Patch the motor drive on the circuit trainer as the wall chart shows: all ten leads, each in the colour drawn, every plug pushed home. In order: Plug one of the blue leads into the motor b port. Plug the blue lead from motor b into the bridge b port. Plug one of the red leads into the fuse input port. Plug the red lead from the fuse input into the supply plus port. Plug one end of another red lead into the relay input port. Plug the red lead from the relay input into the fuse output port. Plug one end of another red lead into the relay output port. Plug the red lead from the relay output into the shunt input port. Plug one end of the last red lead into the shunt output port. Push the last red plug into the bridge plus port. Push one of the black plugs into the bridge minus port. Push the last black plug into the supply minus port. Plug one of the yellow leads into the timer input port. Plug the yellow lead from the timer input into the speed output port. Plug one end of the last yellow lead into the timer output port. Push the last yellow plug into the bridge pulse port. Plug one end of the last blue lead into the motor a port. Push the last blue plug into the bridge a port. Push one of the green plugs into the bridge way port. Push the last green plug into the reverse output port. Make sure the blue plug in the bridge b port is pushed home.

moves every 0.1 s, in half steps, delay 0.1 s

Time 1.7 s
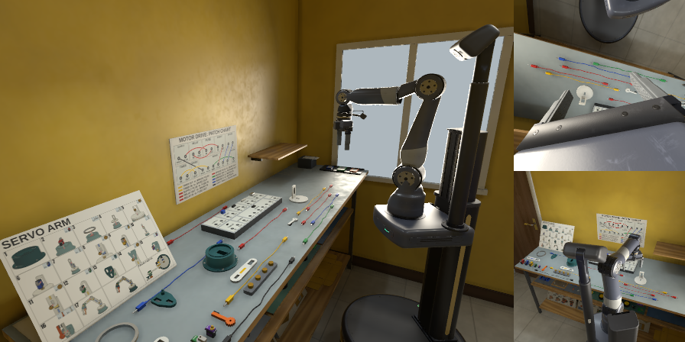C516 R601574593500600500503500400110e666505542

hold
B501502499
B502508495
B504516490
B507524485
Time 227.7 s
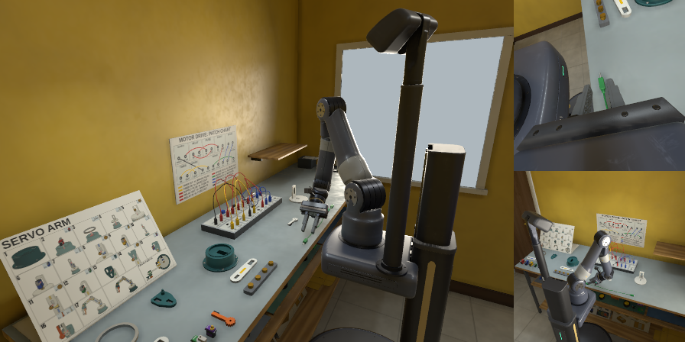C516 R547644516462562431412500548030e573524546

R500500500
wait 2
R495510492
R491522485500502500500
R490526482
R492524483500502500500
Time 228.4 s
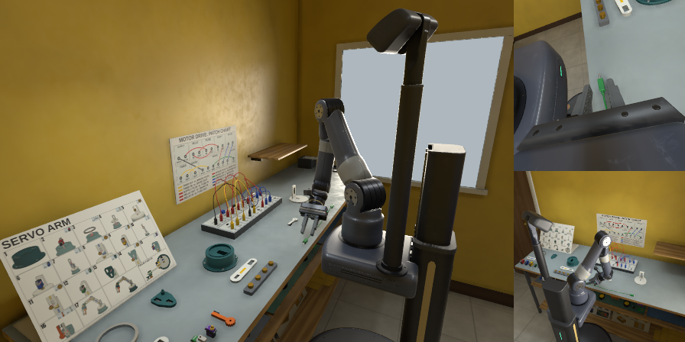C516 R546647514462562431413500549030e569528549

R493520489
R495516492
R498510496
R501506498500500500470
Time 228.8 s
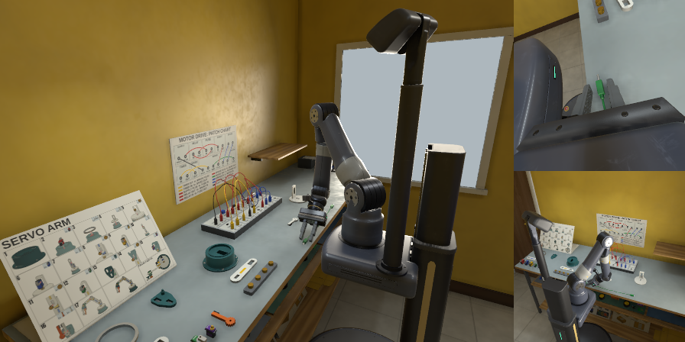C516 R544651511462562431413500549030e566531552

hold
hold
R501504498500500500500
hold
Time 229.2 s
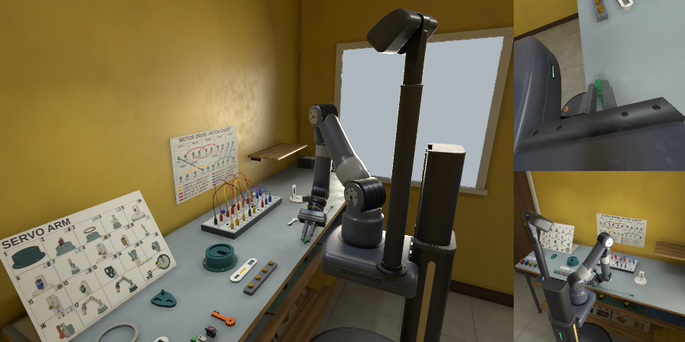C516 R544651512461562431413500549011e567531552

hold
hold
hold
R495480497508494495500
R490456501517488492500
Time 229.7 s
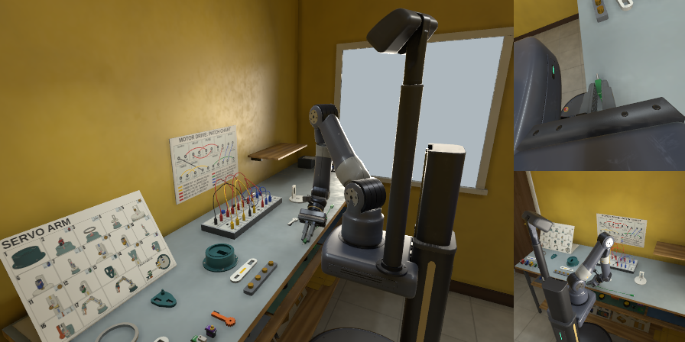C516 R544650512463563432412500548011e566529549

R479444518526480488500
R469448537534476484500
R458460556541472483500
R452472572545470486500
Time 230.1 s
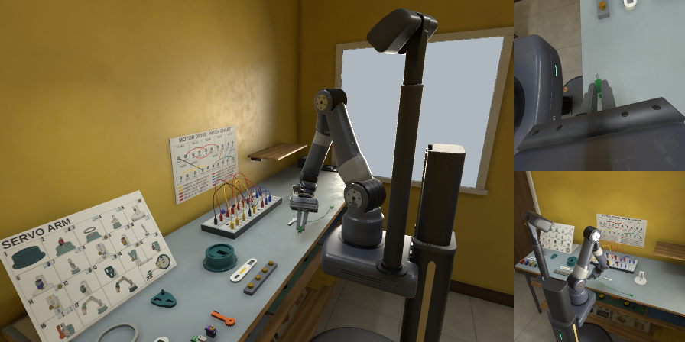C516 R538639519483582446405500531011e568514525

R450480580547468489500
R450482580548468492500
R450484580548468495500
R450486580549468498500
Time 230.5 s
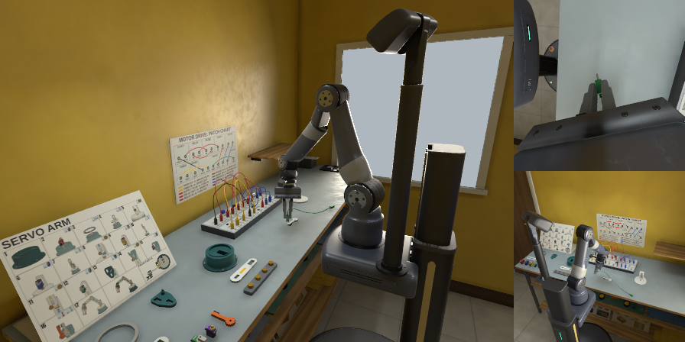C516 R526635537498597476400500507011e566512517

R452488581549468500500
R452490581550468503500
R452490581550468508500
R453492579549470509500
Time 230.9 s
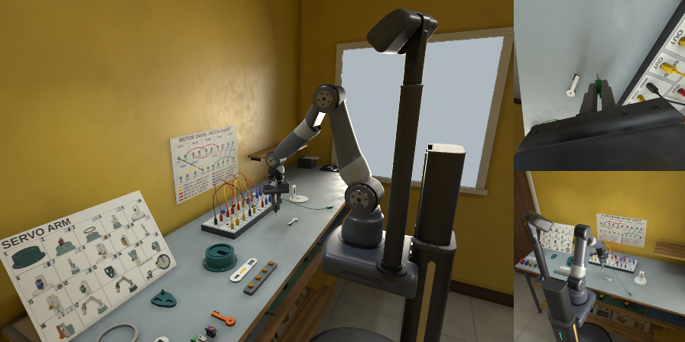C516 R515633555498599513402500482011e562513514

R452494581549468512500
R453496579547468515500
R459504569540472516500
R469512554532478513500
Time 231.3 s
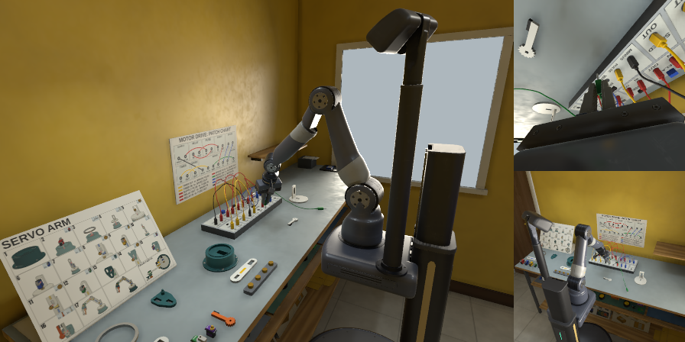C516 R505632570483590541407500462011e560514515

R478518538522484509500
R486518526514490509500
R492516516508494505500
R497514508505496503500
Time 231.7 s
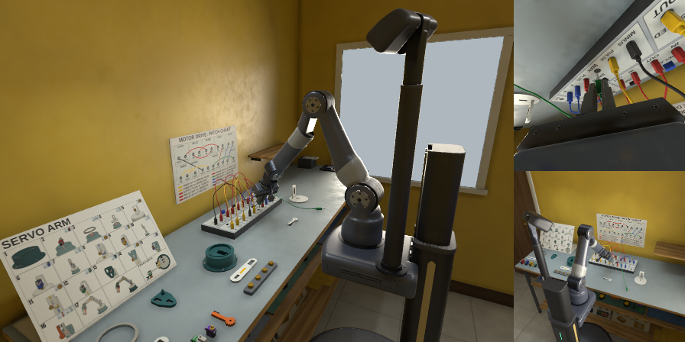C516 R500635578472582551412500452011e555517520

hold
R503502502
hold
hold
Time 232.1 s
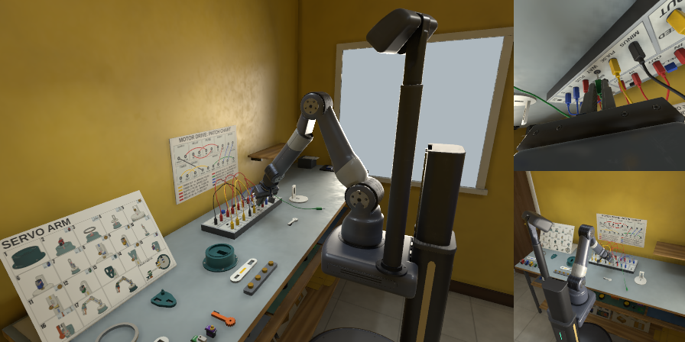C516 R500637578471581552413500451011e553519521

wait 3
R500500500
R500504500
R499506502
R498506503
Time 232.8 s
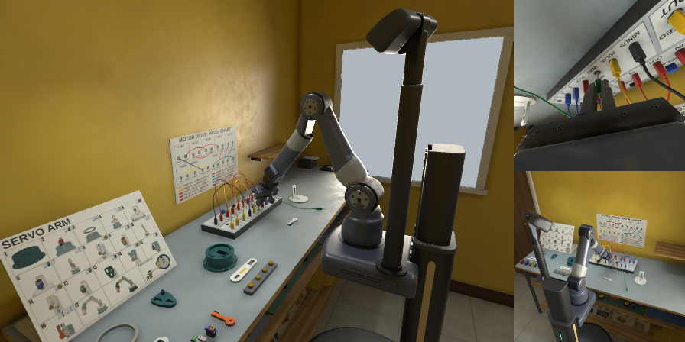C516 R499638579471581552413500451011e552519522

R500504504
R501504503
R502504501
R500504500
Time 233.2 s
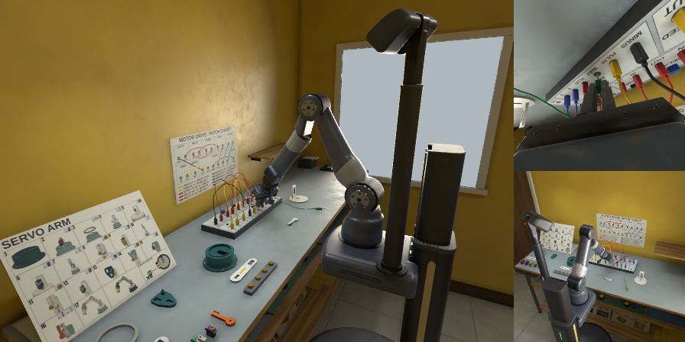C516 R499639579471581552413500451011e551520523

R501506498
R503510499
R504512498
R502514497
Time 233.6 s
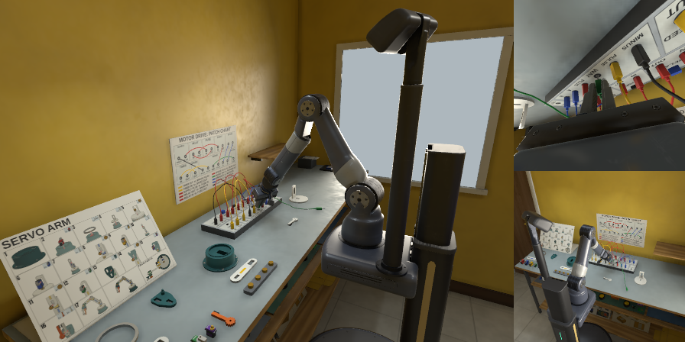C516 R499640579471580552413500451011e551521523

R502516497
R502514497
R503518499
R501522498
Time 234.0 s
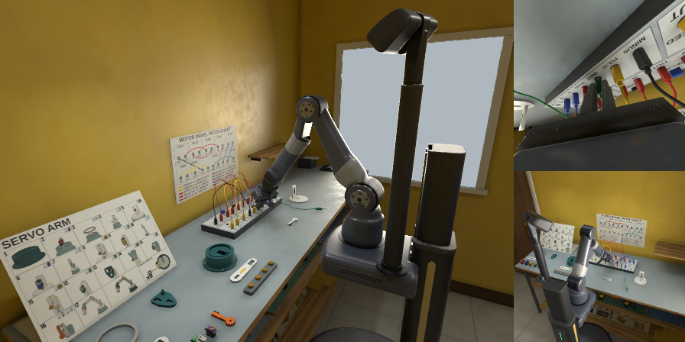C516 R499642579471580553413500451011e549522524

R501524498
R500500500500500500500
R501500498498500499500
hold
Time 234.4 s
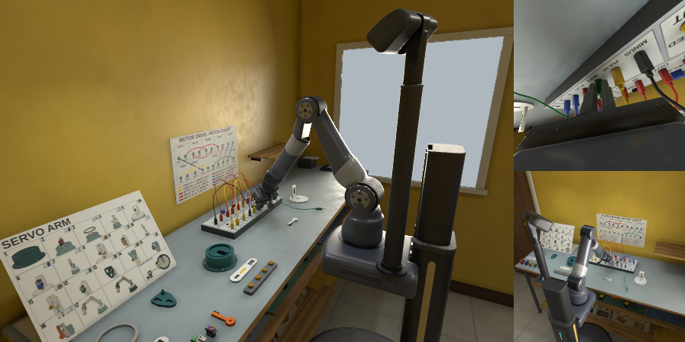C516 R499643579471580553413500451011e549522524

hold
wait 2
R503500499498498499510
R503500499498498499506
R503500499499500502513
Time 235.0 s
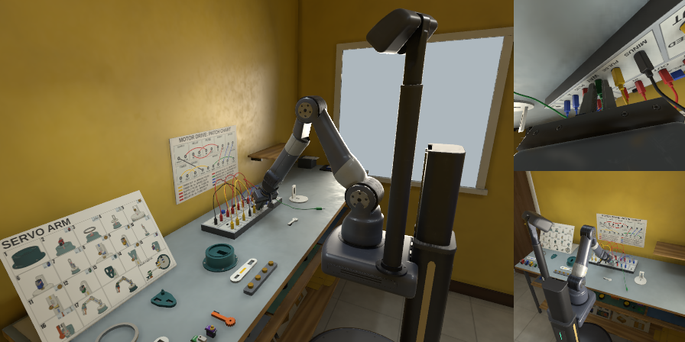C516 R499643579471580552413501451021e549522524

R504492493497500501500
R509482486497498498500
R512476484495496497500
R515476484493494496500
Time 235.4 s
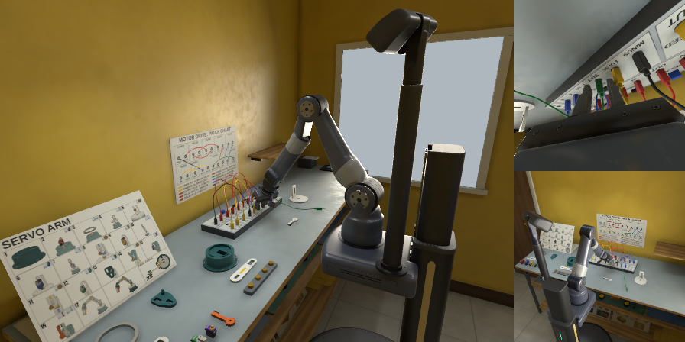C516 R500641578471581551413500450030e551521523

R516478486492494495500
R514480485492494495500
R516480486490492494500
R517480487489490491500
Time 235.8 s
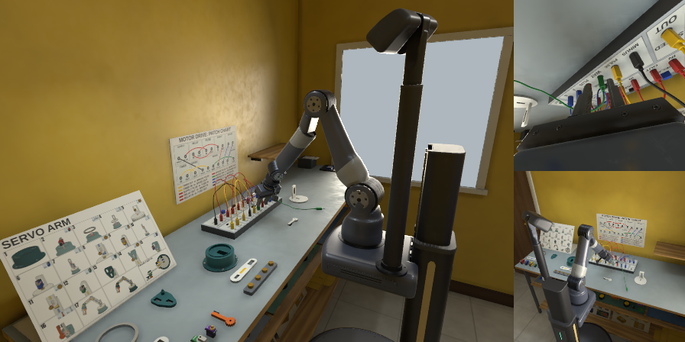C516 R503636574472585544416500446030e558516519

R520480487488488490500
R524478484483486489500
R539476487477482483500
R559478492473476476500
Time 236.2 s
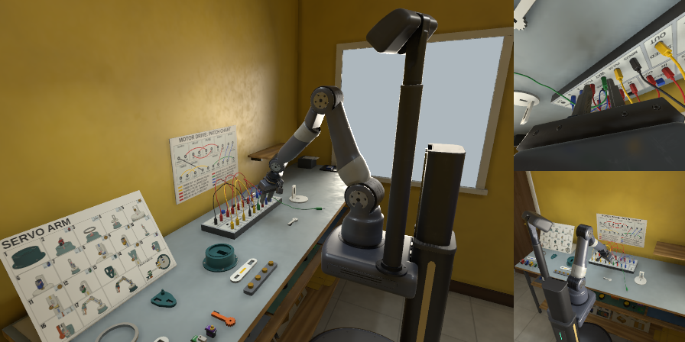C516 R508631571476592532421501438030e565513517

R573486504469470471500
R582498516466468467500
R587508527467466463500
R589512532469466459500
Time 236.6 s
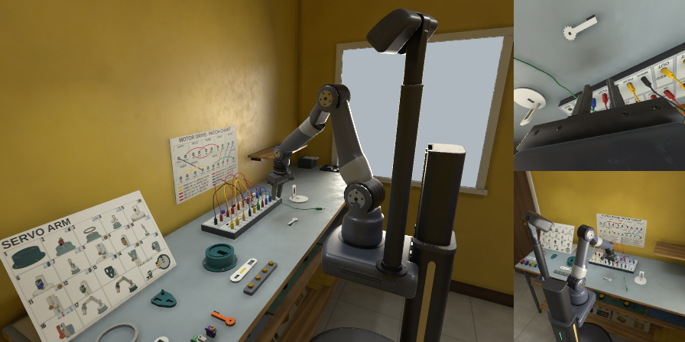C516 R524629573494600505437500422030e567514524

R586514535473466457500
R587516538477466455500
R586518540480466452500
R585520542483466452500
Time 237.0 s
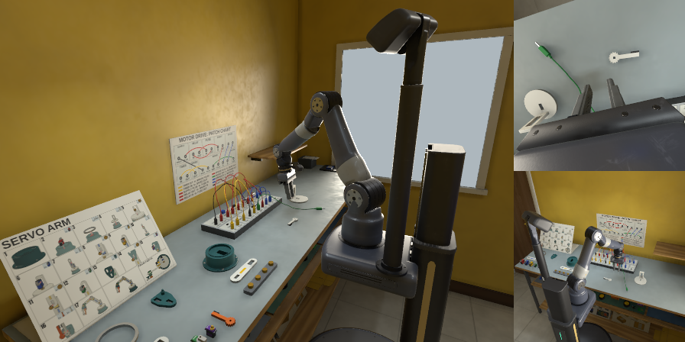C516 R540631580522597489457499410030e564520534

R583522541486466451500
R583522541490466449500
R576524536495468452500
R566530530496472457500
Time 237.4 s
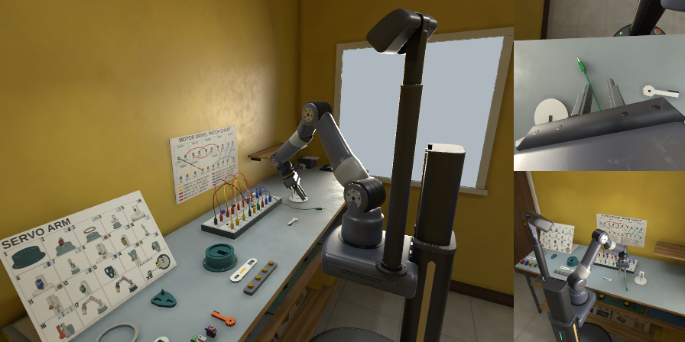C516 R558636588557581488481499402030e558530545

R553532521498476466500
R539534513502482475500
R525526506502488485500
hold
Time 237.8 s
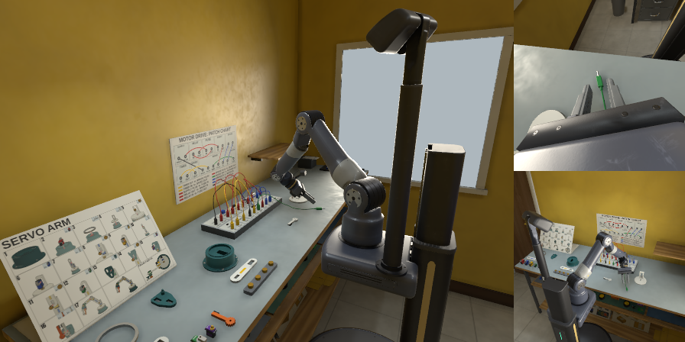C516 R570642593577564498497499400030e553538552

R502500501501498498500
hold
hold
hold
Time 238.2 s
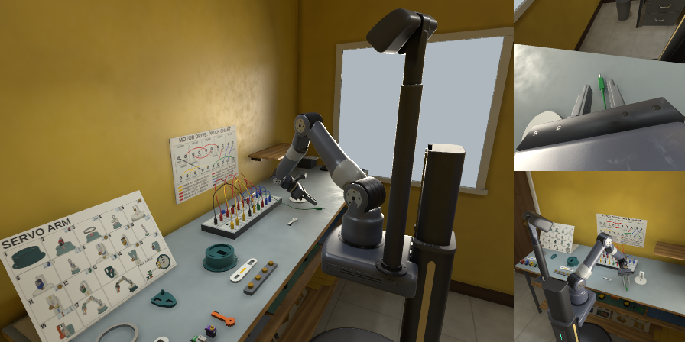C516 R571644594579562500500500400030e552540552

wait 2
R511512497500502500500
R520522498
R523526501500502500500
R522524499
R518520497
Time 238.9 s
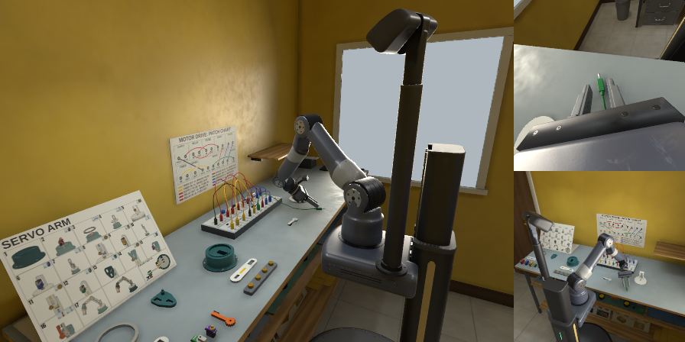C516 R574648594579562499499500400030e552542555

R511514497
R506510499
R501506498500500500470
R500504500
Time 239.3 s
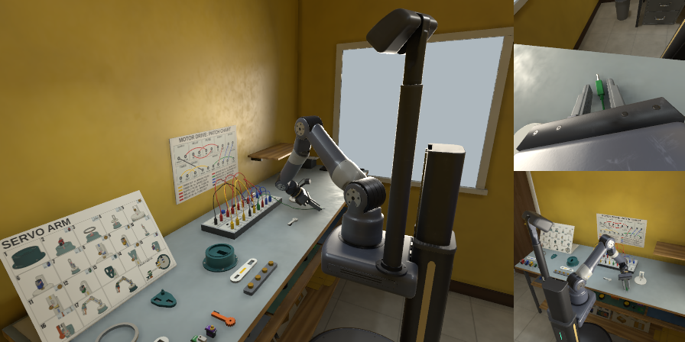C516 R576651593579561499499499400030e553544557

hold
hold
hold
hold
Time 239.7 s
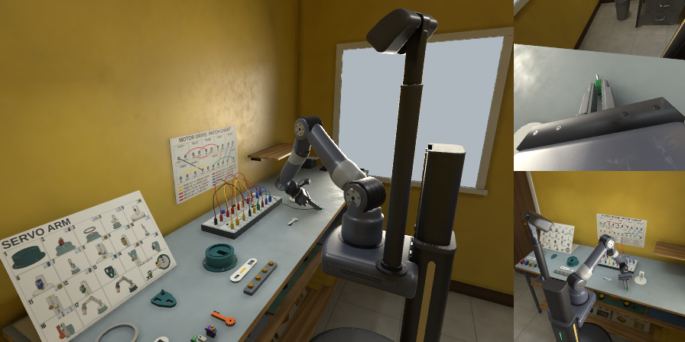C516 R576651593579561499499499400011e552544557

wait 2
R500482500500502512500
R494460501501502524500
R482448510502502534500
R466450516501502543500
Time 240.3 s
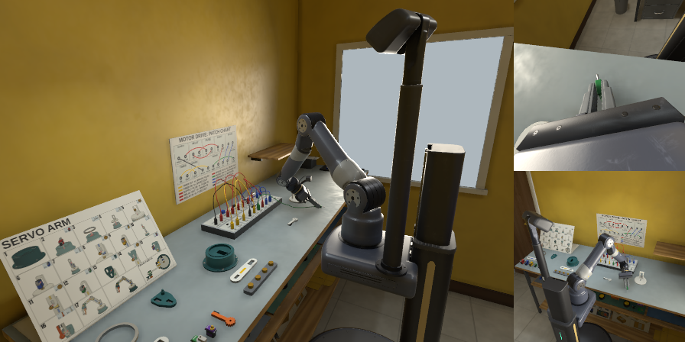C516 R575646594571570498498500400011e559535552

R449458525501502550500
R437466529503502556500
R432474533503504556500
R429476533504504557500
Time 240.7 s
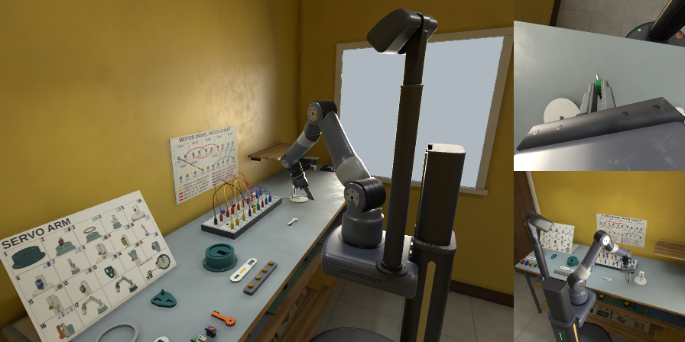C516 R563638600539592498496500400011e567526545

R429478533504502557500
R429478533504502557500
R428482535503502559500
R428486535503502559500
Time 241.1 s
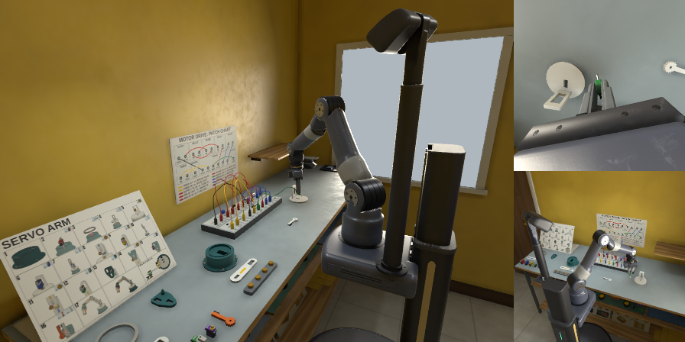C516 R547633607498600501493501400011e573523545

R426494531504504557500
R428504528504504554500
R437514524504502550500
R448520519505502545500
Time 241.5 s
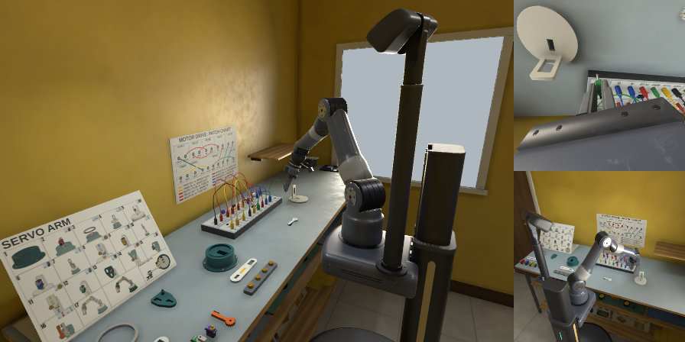C516 R532632614458591504491500400011e575527550

R458522514504502535500
R468522510502502523500
R483514504500500512500
hold
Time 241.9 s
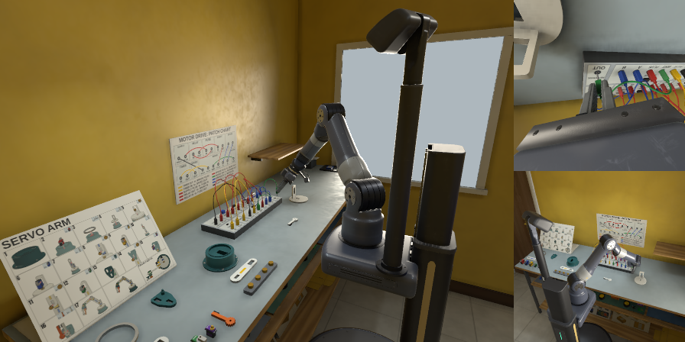C516 R524636618440580507490501401011e575531555

R499500497
R499500497
hold
hold
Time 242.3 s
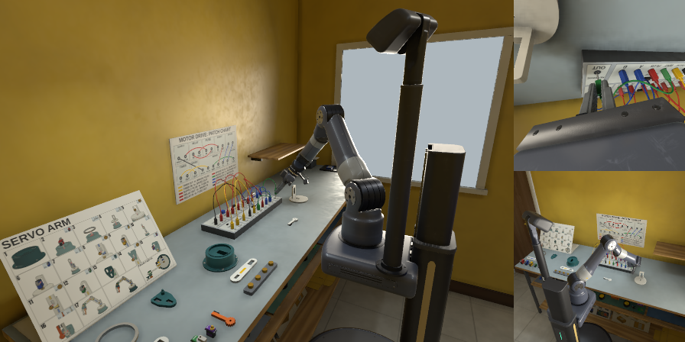C516 R523637618438579506490500401011e575532556

hold
R499498497
hold
hold
R501500498
hold
hold
R501498498
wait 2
R499500497
R498504499
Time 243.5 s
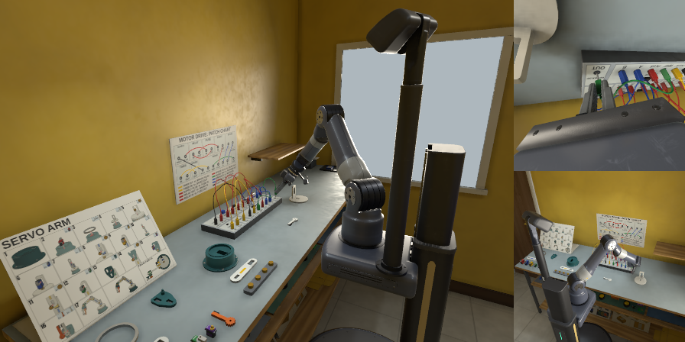C516 R523637617438579506490500401011e574532556

R496506500
R496506500
R496504500
R497502498
